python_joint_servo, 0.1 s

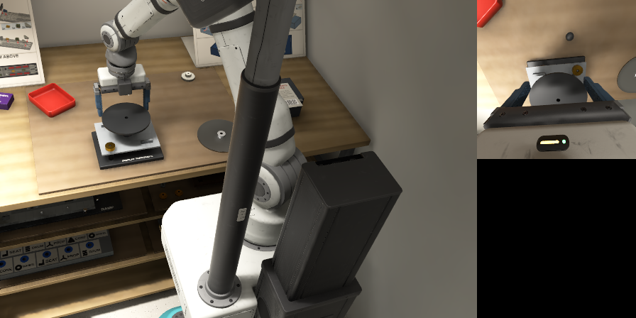R joints -29 26 113 0 42 29, 481 236 121, 0 0 -100, 1 -100 0, 109. Torso joints 480. Base. Camera -541 402 981, 63 -33 -70, -34 -93 13
arm.servo_j([-0.512, 0.447, 1.965, -0.006, 0.726, 0.510])
arm.gripper.move(0.109)
torso.move(0.480)
base.move(0.000, 0.000, 0.000)

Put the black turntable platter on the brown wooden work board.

arm.servo_j([-0.500, 0.442, 1.919, -0.004, 0.780, 0.497])
arm.gripper.move(0.092)
